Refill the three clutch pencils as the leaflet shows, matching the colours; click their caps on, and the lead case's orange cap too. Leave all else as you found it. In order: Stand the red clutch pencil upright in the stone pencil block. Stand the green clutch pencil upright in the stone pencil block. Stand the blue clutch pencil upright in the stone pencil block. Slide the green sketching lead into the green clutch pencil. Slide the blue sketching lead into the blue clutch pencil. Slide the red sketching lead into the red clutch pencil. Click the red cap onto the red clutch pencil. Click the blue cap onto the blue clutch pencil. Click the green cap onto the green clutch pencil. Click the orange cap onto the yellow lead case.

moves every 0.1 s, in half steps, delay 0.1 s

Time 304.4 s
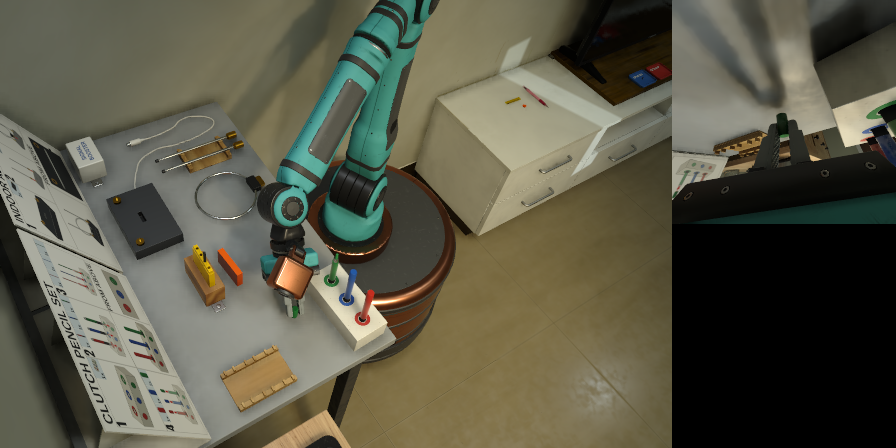C551 R513784410519578440595501531014

R513386473500504500500
R527384477500506500500
R539386495498508499500
R553398529498508499500
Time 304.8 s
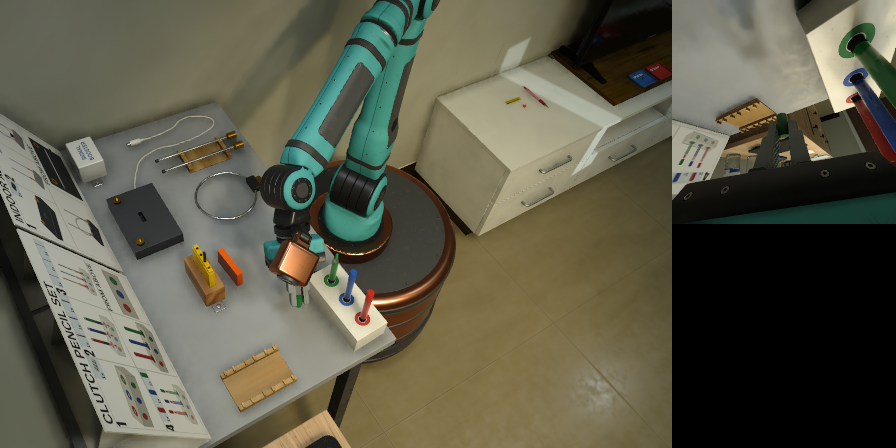C551 R514766406517578440596500529014

R560412560498508499500
R561432586498508499500
R557448597501508498500
R545472590
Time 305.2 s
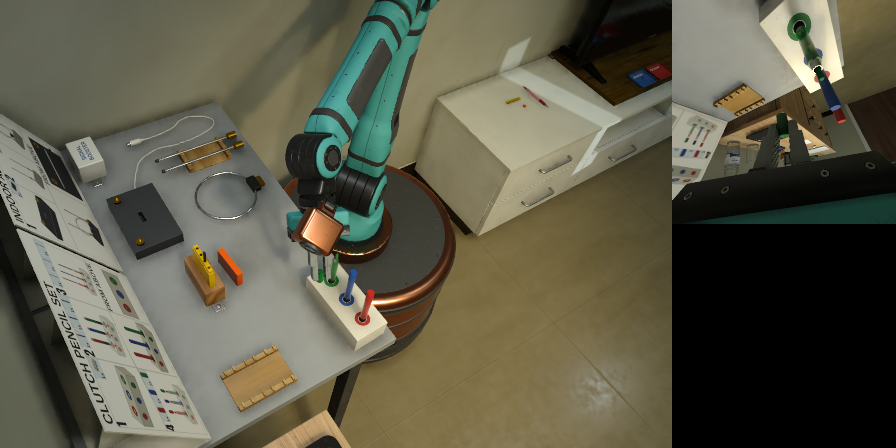C551 R524750413514578439597500524014

R534492573
R521512543500502500500
R510520522
R504516506
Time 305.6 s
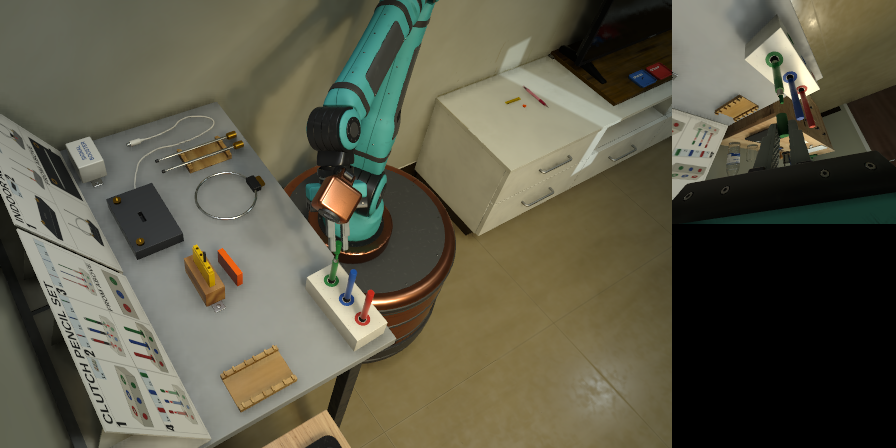C551 R531748427513578439598500521014

hold
hold
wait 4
R500506500
R502514501
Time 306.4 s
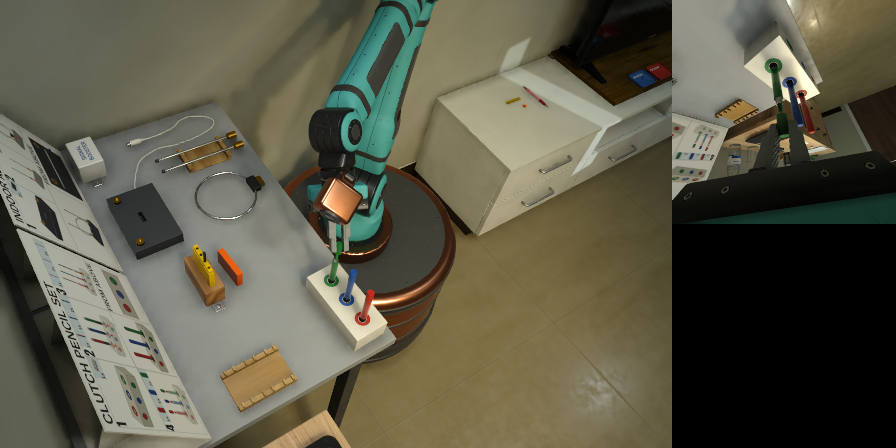C551 R531750427513578438598500521014

R502522501
R502524501
R502522501
R502518501
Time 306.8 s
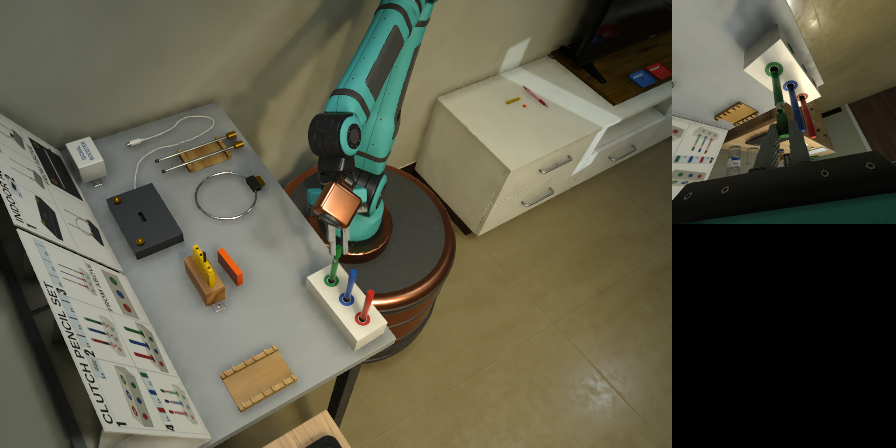C551 R531753427513578438598500521014

hold
hold
hold
R500504500
R500510500
